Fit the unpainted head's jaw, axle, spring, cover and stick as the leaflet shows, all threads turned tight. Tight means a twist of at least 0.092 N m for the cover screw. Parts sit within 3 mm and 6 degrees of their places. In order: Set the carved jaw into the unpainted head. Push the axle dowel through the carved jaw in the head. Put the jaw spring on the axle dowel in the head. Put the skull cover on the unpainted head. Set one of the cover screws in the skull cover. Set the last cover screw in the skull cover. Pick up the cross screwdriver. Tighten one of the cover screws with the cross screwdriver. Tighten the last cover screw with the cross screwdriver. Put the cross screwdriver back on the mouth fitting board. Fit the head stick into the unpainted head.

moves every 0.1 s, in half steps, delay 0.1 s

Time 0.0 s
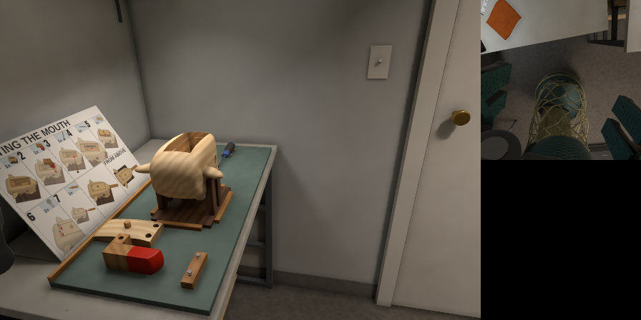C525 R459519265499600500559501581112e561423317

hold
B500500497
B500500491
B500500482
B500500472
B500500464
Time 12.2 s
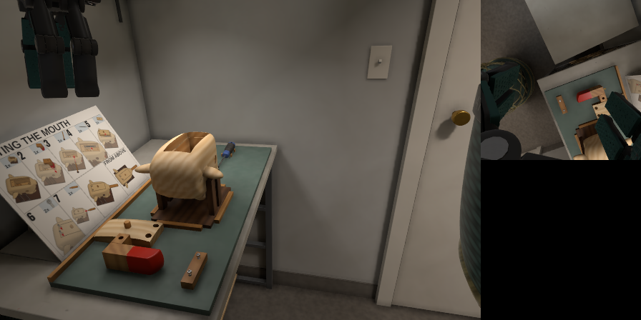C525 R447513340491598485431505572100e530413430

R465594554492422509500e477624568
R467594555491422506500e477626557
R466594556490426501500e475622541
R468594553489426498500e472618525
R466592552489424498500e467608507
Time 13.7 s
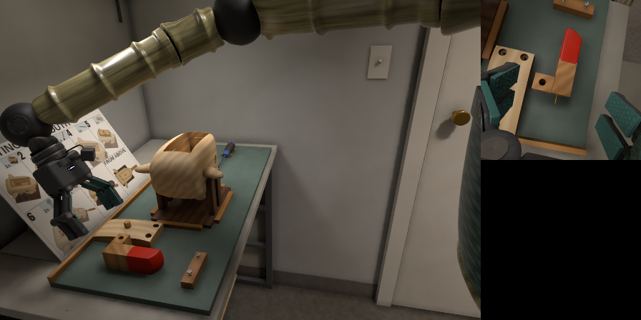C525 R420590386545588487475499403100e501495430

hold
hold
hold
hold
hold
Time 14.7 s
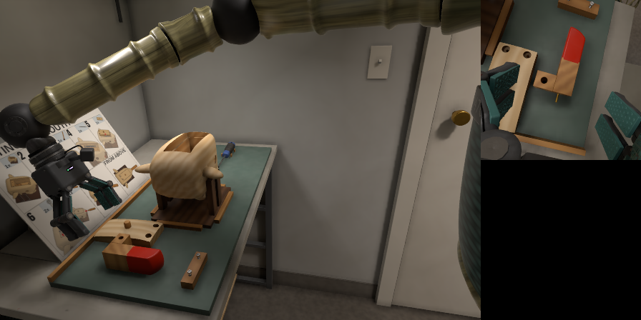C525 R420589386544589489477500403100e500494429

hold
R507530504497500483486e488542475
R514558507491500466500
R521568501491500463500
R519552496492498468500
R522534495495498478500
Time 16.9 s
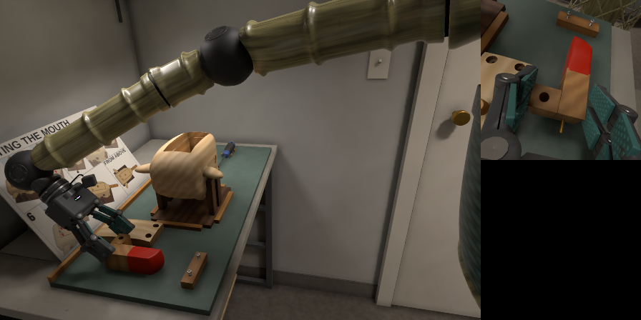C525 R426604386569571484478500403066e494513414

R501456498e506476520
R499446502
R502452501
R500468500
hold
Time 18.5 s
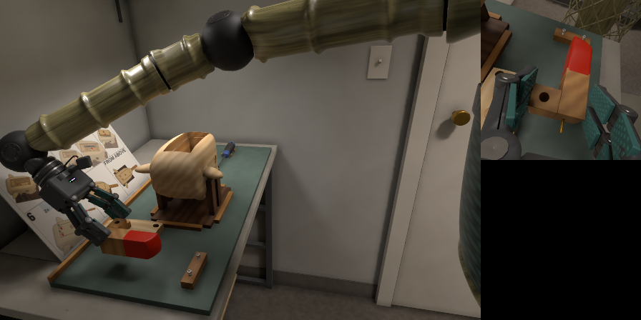C525 R426593386569571484478500403066e495506418

R537412538525570516500
R539412535523570515500
R535410535525570514500
R535412535525572514500e600406592
R537412538526572512500e606406579
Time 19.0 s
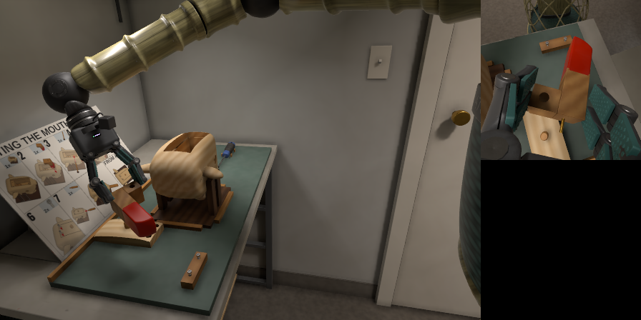C525 R435573395543584468426513434066e516478448

R541414543528572509500e601404561
R540416548527570503500e587408542
R539420550527570496500e580410528
R540426552527570491500e567416515
R542428556528570487500e561418506
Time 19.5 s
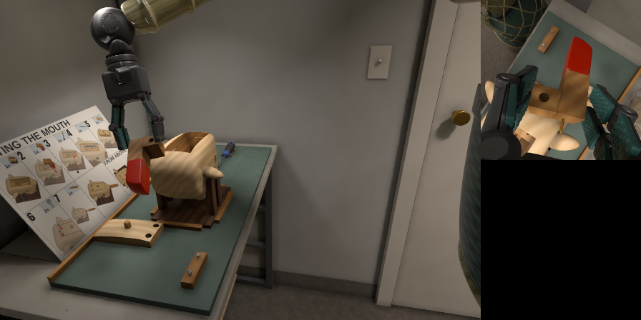C525 R445550407516595472401516500066e542453463

R544430560525568483500e552424498
R543434562523568479500e545432493
R541444562523570476500e537442491
R538454566521570475500
R534468572518570473500
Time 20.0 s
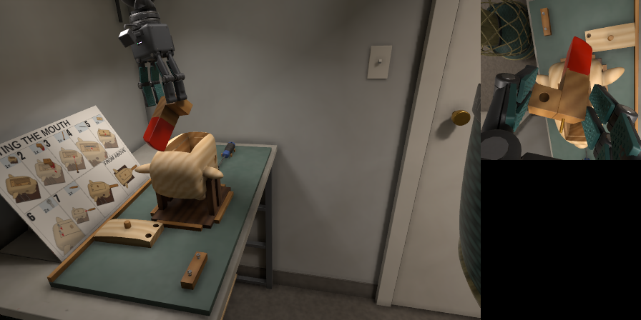C525 R457532424516597484427523565066e557434464

R531482577513570473500e512482496
R526502581507568471500e505502503
R522520584503568471500e496516507
R517530583503566471500e490524508
R515530579501562472500e491528511
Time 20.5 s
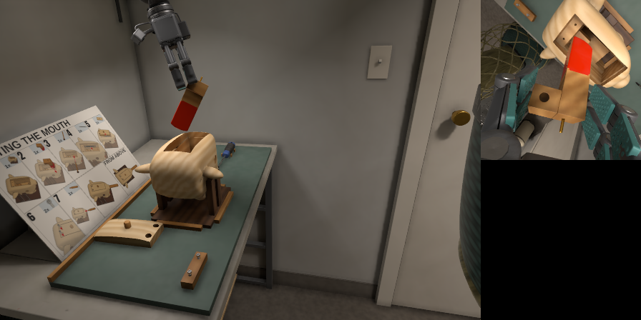C525 R466530445529593477490527596066e560430464

R510518550501540484500
R506506516502514494500
hold
hold
hold
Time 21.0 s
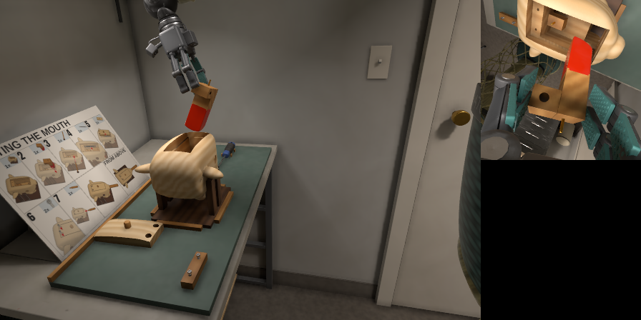C525 R468534457533589468523525594066e559434465

hold
R488514504497498491500
R474530507494494480500
R466540504493492474500
R467540503493492474500
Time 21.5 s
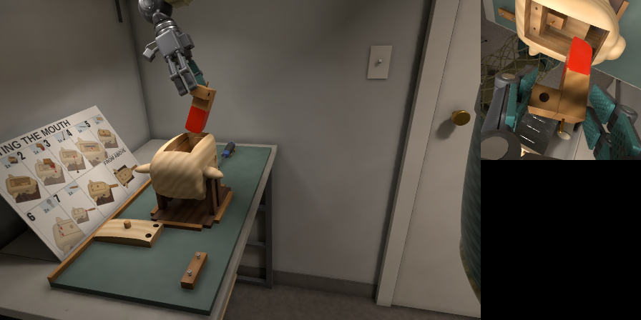C525 R466537458540585467523526594066e551438463

R473538504495494475500
R478542505496494476500
R480548501495494478500
R484550499497494483500
R490546501498496492500e470548488
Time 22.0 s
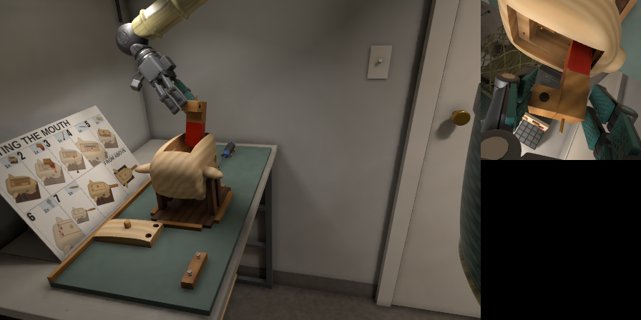C525 R458549459560572465523526594066e528454454

R498538499e487536498
R501528498
R501520498
R501510498
hold
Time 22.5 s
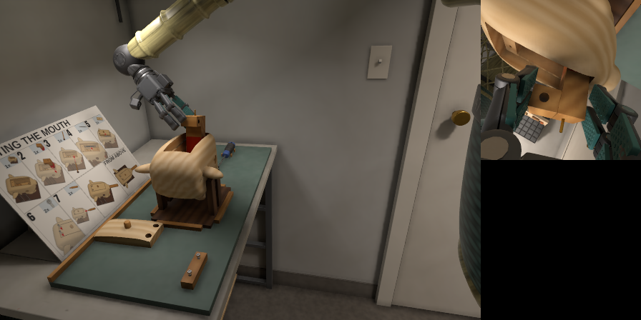C525 R457559459564569465523526594066e523463452

hold
hold
hold
R499498497501500498518
hold
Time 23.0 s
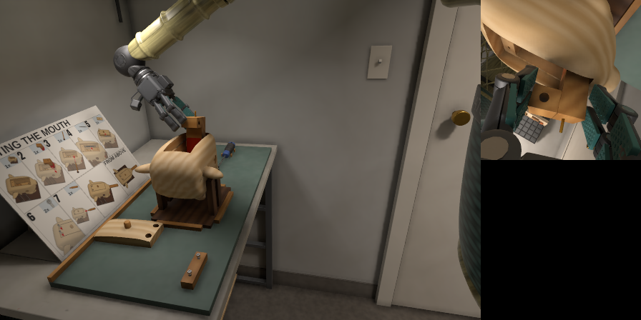C525 R457560459564569465523526594066e523463452

R501498498500500500500
R500500500
hold
hold
hold
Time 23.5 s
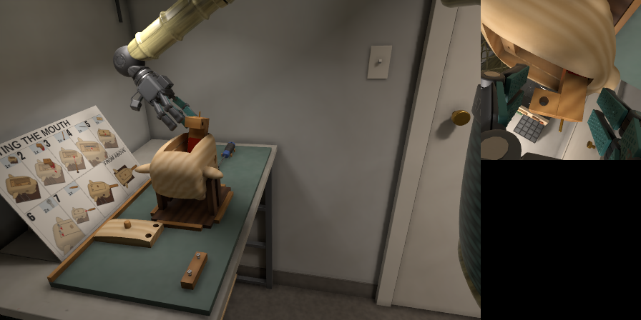C525 R457560459564569465523526594084e523463452

hold
hold
R499498497
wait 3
R499466509505506522500
R498436518510514543500
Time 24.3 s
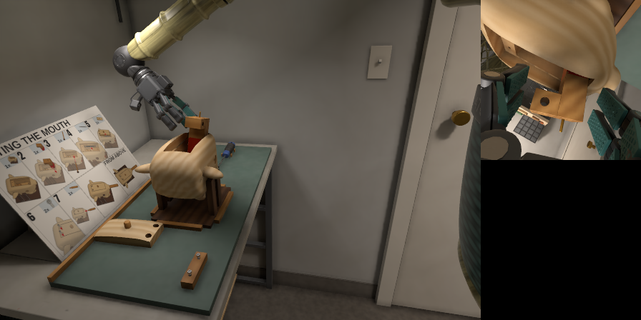C525 R457559459563570466523526594084e523463452

R505424518515528546500
R509440508516542537500e614426548
R511466502515560522500e602446541
R517488499513572509500e588458529
R522496495511576502500e578460520
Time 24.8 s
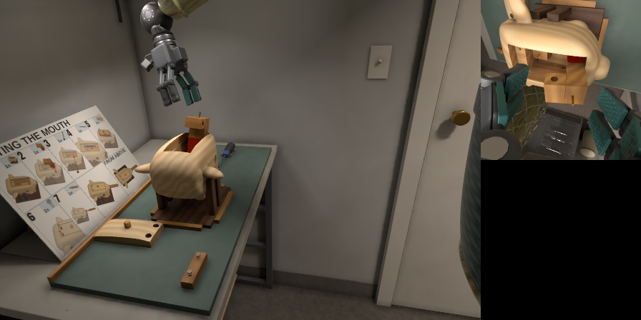C525 R458545462523590462551522583084e550442464

R526492493512578500460e572456514
R524490492512578500460
R523494491511578498460
R523496494510578495460
R522494495510578495468e532434473
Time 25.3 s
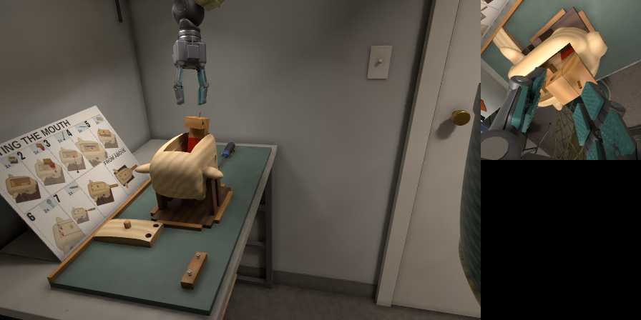C525 R465543461496594466595515529042e568429466

R525492495510576495500
R525492495509570494500
R514494497505546496500
hold
hold
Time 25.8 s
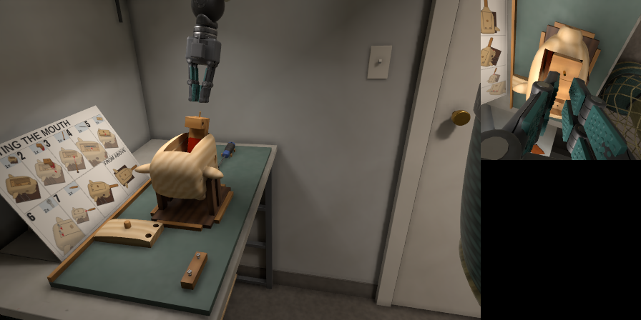C525 R470542460483596478596511474016e572411456

hold
R501500498
hold
hold
hold
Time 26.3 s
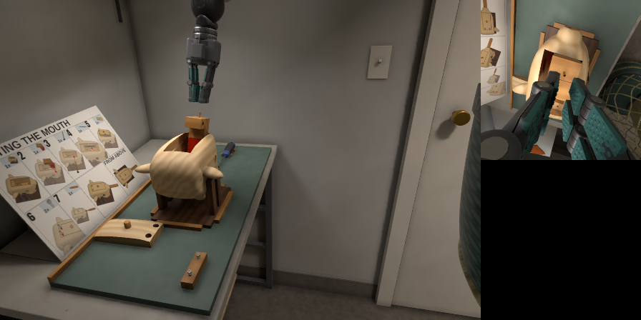C525 R470542460483596478596511474016e572411456

hold
R498500499
hold
hold
hold
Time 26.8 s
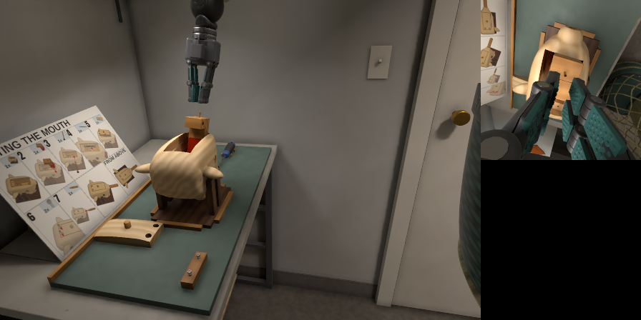C525 R470542460483596478596511474016e572411456

hold
R498520496498500499500
R495538492497498498500
R494536494
R496524495e493516507
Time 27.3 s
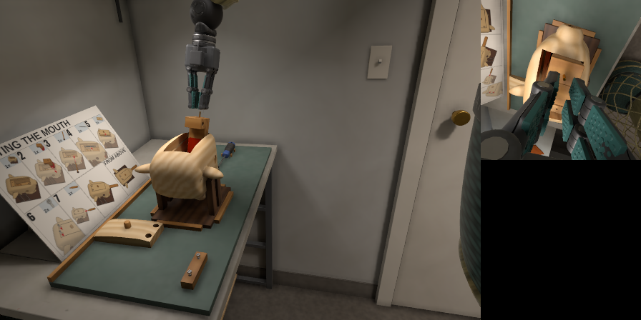C525 R469548459484596477596510475016e569414457

R497518493
R500516493
R498508496
hold
hold
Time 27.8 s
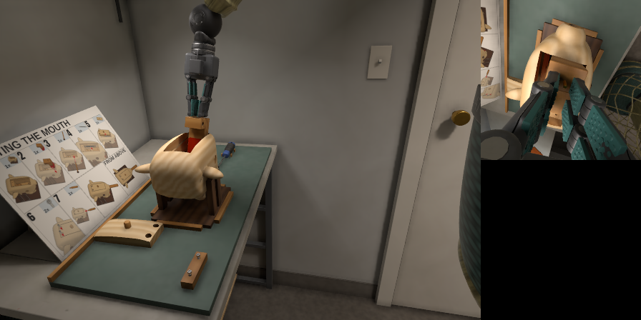C525 R468552458484596477596510475016e567417458

R501500498500500500484
hold
hold
hold
hold
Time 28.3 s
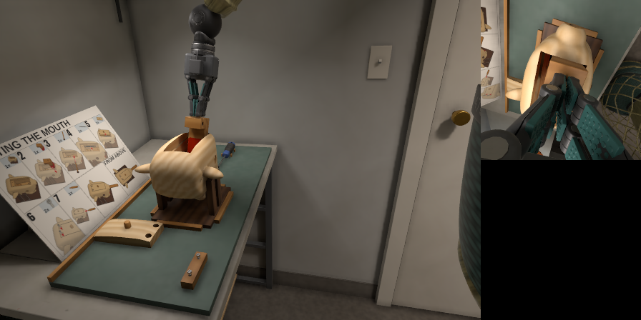C525 R468552458484596477596510475003e567417458

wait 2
R498494496505500496500
R494488491512500493500
R488486485519498489500
R484490480524498485500
R483492482526500481500
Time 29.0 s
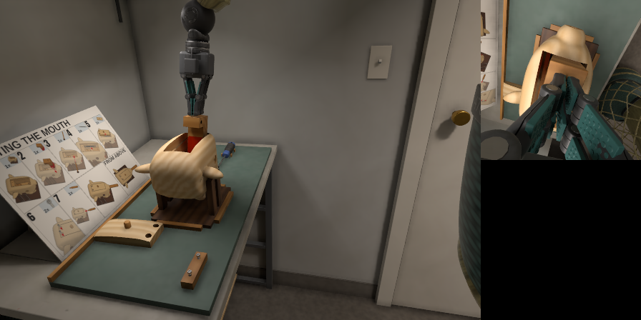C525 R467550456490599486597506476003e560411451

R485494483524500482500e422468415
R492496490514498490500
hold
R502498501502500501500
R498498499
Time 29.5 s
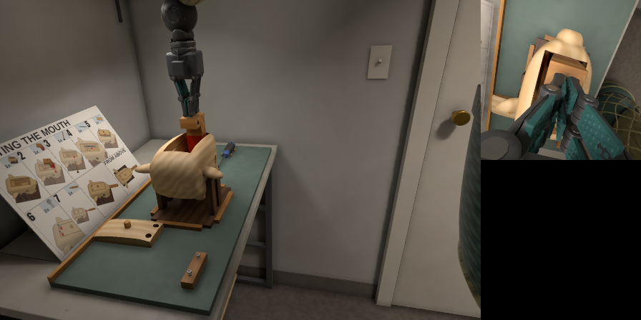C525 R464549454500600500597500477003e545404434

hold
R499498497
hold
hold
R503500502
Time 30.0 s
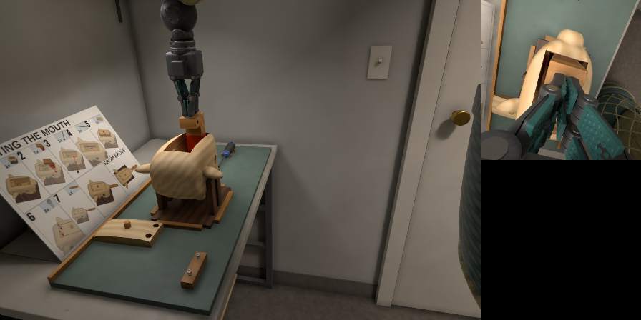C525 R464549454500600500597500477003e544404434

R503500502
hold
hold
R499506497504500498500
R497514493508500495500
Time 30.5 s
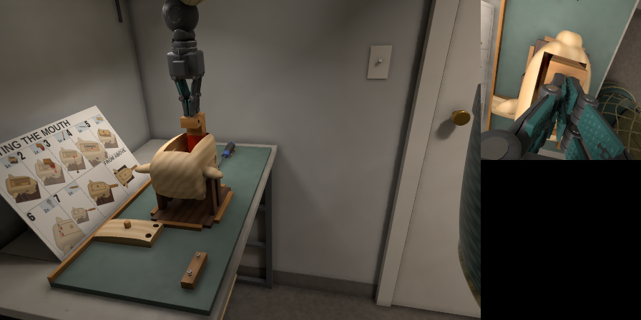C525 R465550454500600500597500477003e545404434

R497520493
R498518496503500499500
R500510500
hold
hold
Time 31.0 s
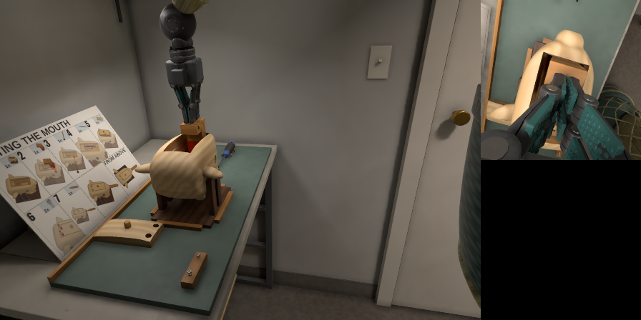C525 R464554453501600504597500477003e539405431

hold
hold
hold
hold
R498498496
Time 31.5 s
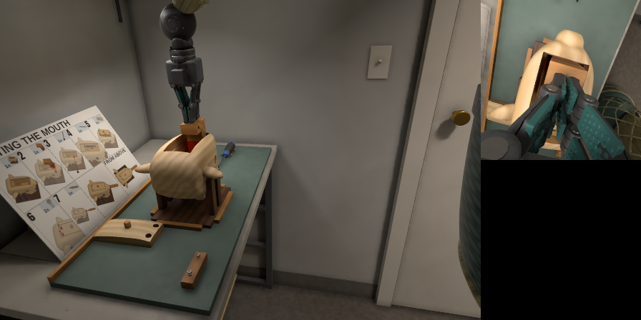C525 R464554453501600504597500477003e539405431

R498498496
hold
hold
R501514498
R501530498
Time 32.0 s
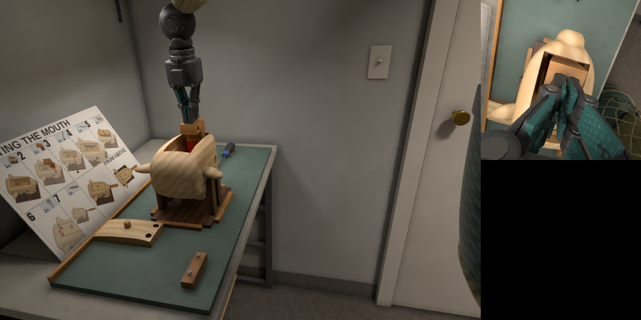C525 R464554453501600504597500477003e539405430

R498542499
R498548499e478530512
R501550498
R501550498
R500548500
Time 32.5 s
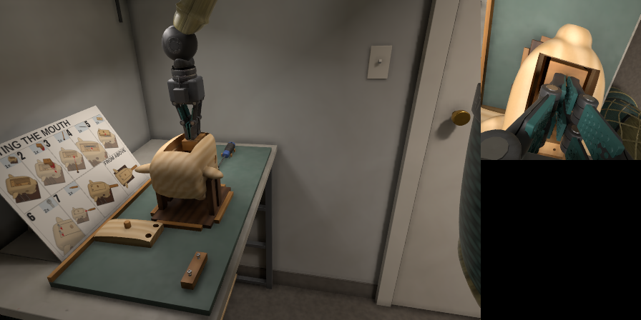C525 R464567453502600504597499477003e533412432

R500544500
R501532498
R499518497
R499508497
R501502498
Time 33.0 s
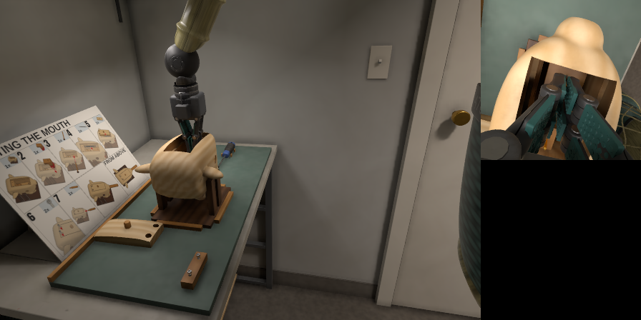C525 R464576453501600504597499477003e528418433

hold
hold
R500500500500500500510
hold
hold
hold
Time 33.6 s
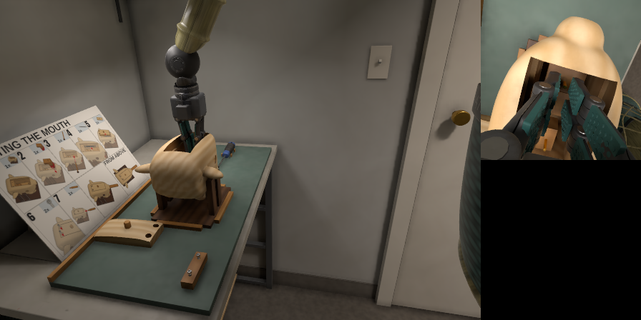C525 R464576453501600504597500477016e528418433

hold
hold
R498460499e522476500
R499422502500500500518e541454496
R500410512498500499500e546452499
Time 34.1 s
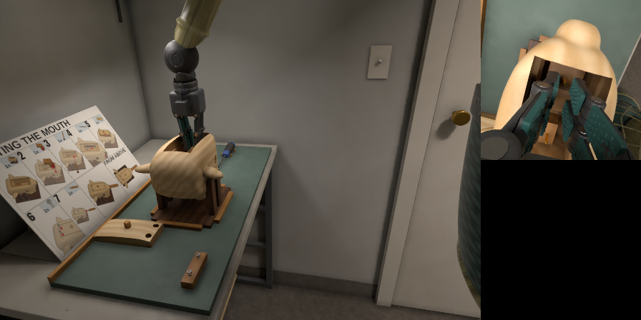C525 R463571453501600504597500477016e530417433

R497422527498500496500e541470510
R487454563497500493500e527506532
R483492599498500489500e509544549
R484524612494502487500
R484544604494500487500
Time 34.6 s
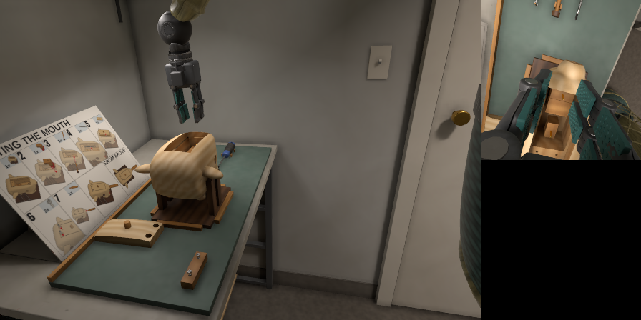C525 R461558469507600501597493477034e538414439

R488568581496500488500
R489588560497500486500e457604529
R493602543498500489500e456608524
R496610536498500489500e456610516
R496612531498500489500e457614510
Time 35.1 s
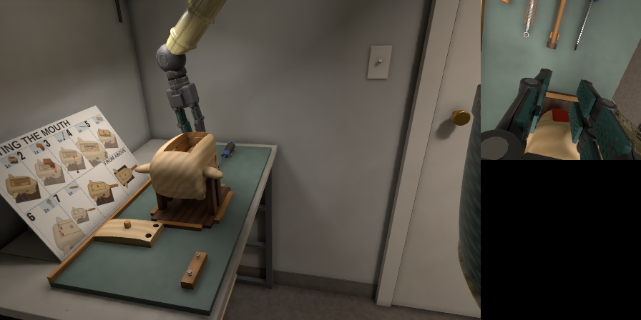C525 R459580488520598496595480477034e529441449

R496606528497500491500
R497564515
R499520502
hold
R501496496
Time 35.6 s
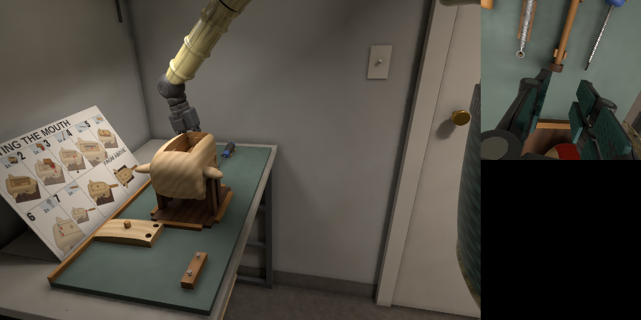C525 R458598494525596493594474478034e522463451

hold
hold
hold
hold
hold
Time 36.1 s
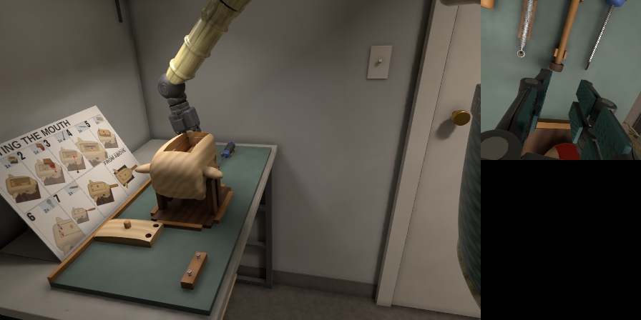C525 R458598494525597494594474478034e522463451

hold
R501498498
hold
hold
hold
R501526498
